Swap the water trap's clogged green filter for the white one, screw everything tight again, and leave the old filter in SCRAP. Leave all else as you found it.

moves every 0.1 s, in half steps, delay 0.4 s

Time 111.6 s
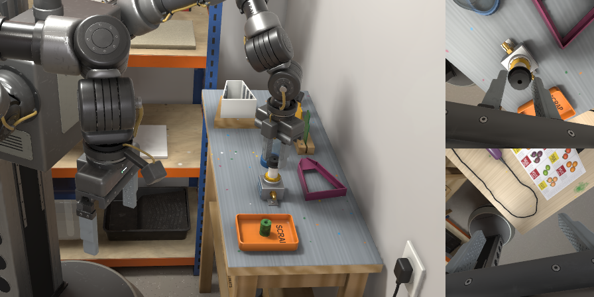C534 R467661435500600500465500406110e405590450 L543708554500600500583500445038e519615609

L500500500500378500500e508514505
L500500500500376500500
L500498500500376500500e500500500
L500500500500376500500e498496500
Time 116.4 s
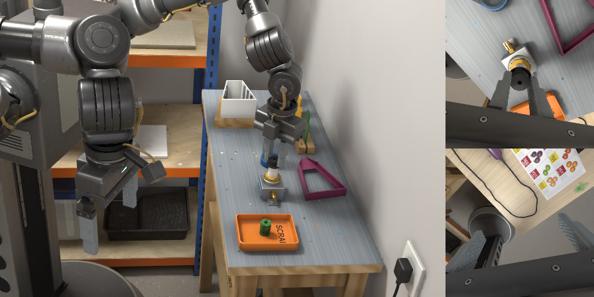C534 R467661435500600500465500406110e405590450 L543708554500600500579500439025e518615608

hold
L500500500500506500500
hold
hold
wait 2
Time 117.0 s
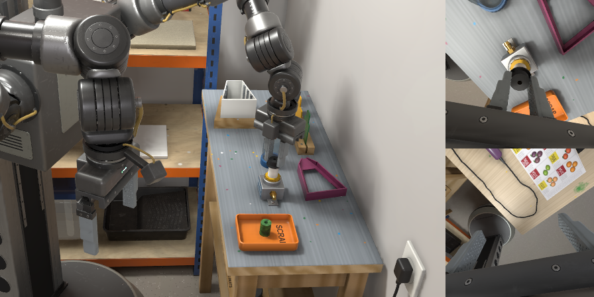C534 R467661435500600500465500406110e405590450 L543708554500600500577500436025e518615608

L500500502
hold
hold
L500500502500502500515
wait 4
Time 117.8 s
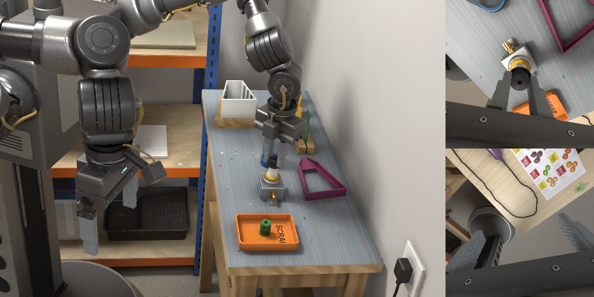C534 R467661435500600500465500406110e405590450 L543708554500600500576500435025e518615608

L500500500
L500492500
L500478500
L501468506500474500532
L500464516500428500500
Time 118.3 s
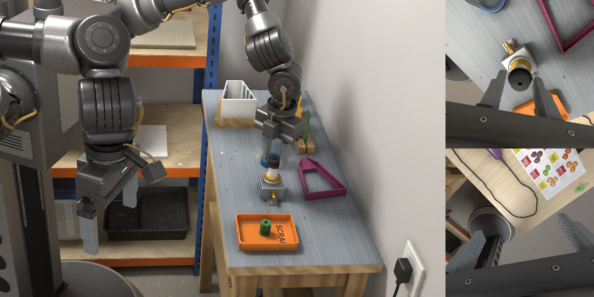C534 R467661435500600500465500406110e405590450 L543708554500600500576500435040e518615608

L502466534500394500500e508492541
L504474555500380500500e514496560
L504482573500380500500e518502576
L505492583500380500500e519510584
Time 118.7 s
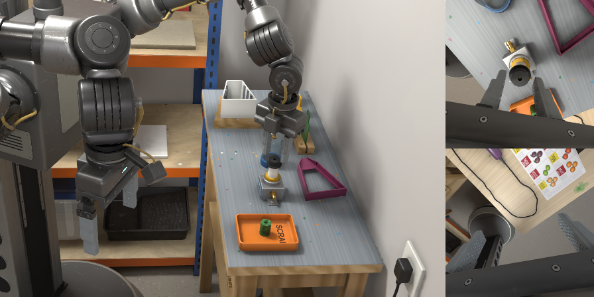C534 R467661435500600500465500406110e405590450 L543702556500600500589500454045e518612611

L505500585500380500500e517516584
L504510581500380500500e508508577
L505518569500382500500e505508563
L503522553500380500500e511520551
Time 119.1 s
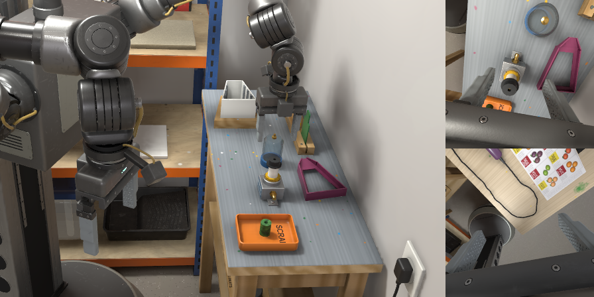C534 R467661435500600500465500406110e405590450 L544698569500600500593500537072e521613625

L502524536500380502500e509518533
L502524520500380502500e504512517
L501516508502408500500e504508504
L500508502502454500500
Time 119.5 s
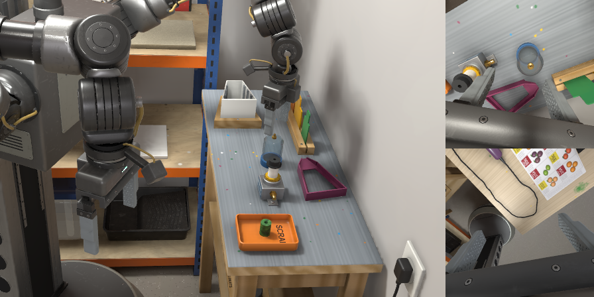C534 R467661435500600500465500406110e405590450 L545701584500600500532500595072e523616640

L498500500500486500500
hold
hold
hold
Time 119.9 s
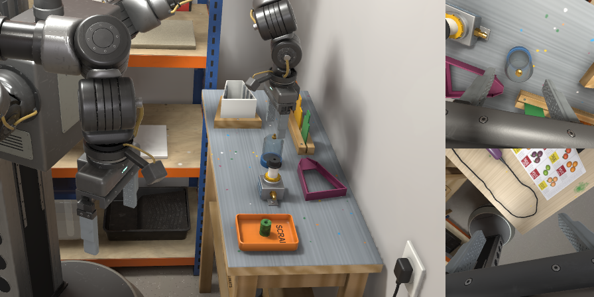C534 R467661435500600500465500406110e405590450 L545705587500600500469500595072e524618642

L500528500500472500500
L500556500500442500500
L500574500500430500500
L502574500500432500500
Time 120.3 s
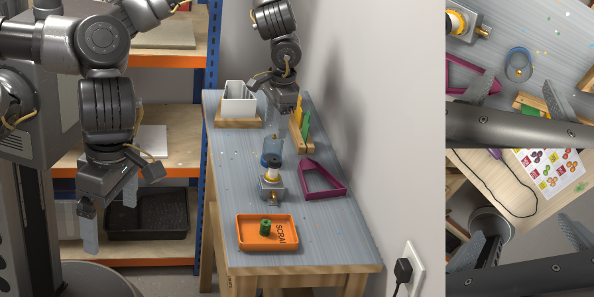C534 R467661435500600500465500406110e405590450 L545705587500600500468500595072e524618642

L500552500500448500500
L498530500500468500468
L498510500500486500500
hold
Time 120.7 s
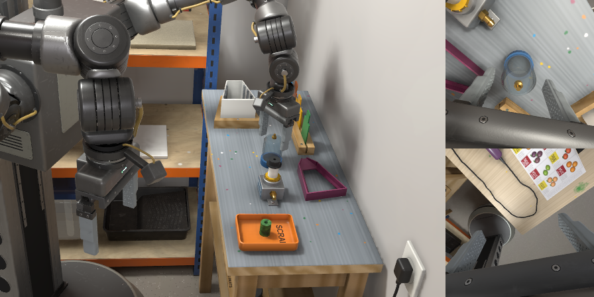C534 R467661435500600500465500406110e405590450 L545718587500600500430500572072e528628642

hold
hold
hold
hold
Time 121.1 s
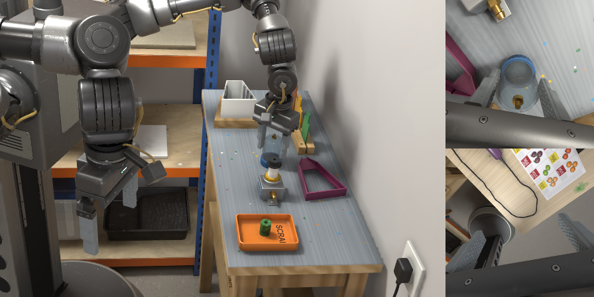C534 R467661435500600500465500406110e405590450 L545722587500600500420500560051e529632642

hold
L500488500e496486500
L500470498500494500500e492476497
L498436484500460500500e483452486
L496406463500424500500e473430467
L495392435500406500500e466420438
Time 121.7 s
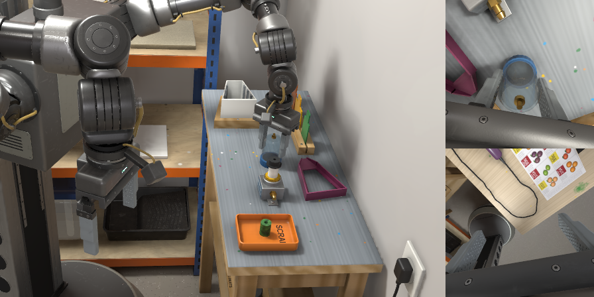C534 R467661435500600500465500406110e405590450 L545722587500600500420500560051e529631642

L493398409500402500500e461426411
L493420393502404500500e463448396
L493442391500402500500e463464390
L493482409500402500500e479496411
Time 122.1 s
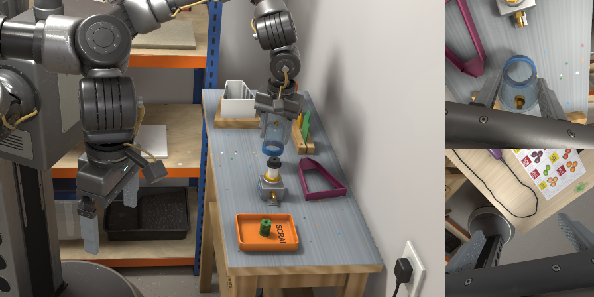C534 R467661436500600500465500406110e405590450 L545704580500600500402500519051e524618635

L496522439500402500500e496518439
L499558470500402500500e515540471
L501572492498408498500e527552495
L500564502498442500500
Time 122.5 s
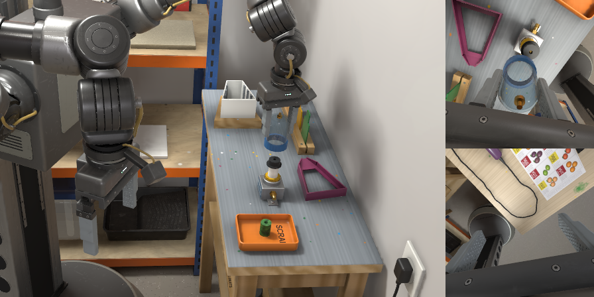C534 R467661435500600500465500406110e405590450 L543692558500600501413500451051e517610614

L500544502498478500500
L500520500
L498506500
hold
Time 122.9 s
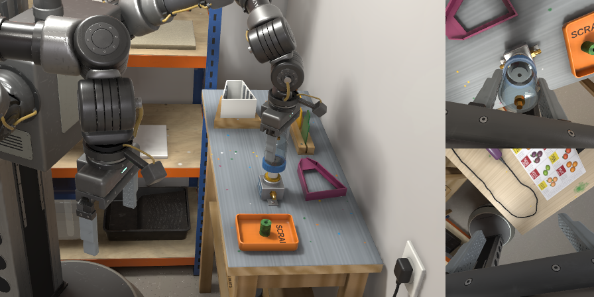C534 R467661435500600500465500406110e405590450 L543706554500600500457500410051e521620611

hold
hold
L500500500
L500502500
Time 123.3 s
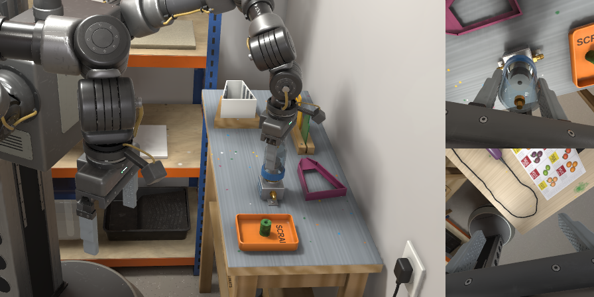C534 R467661435500600500465500406110e405590450 L543708554500600500457500410051e522622611

L500506500
L500508500
L500510502
L500508502
L500508500
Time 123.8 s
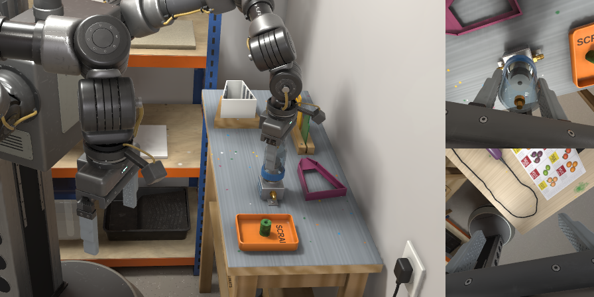C534 R467661435500600500465500406110e405590450 L543708554500600500457500410051e523622611

L500508500
L500508500
L500508500
hold
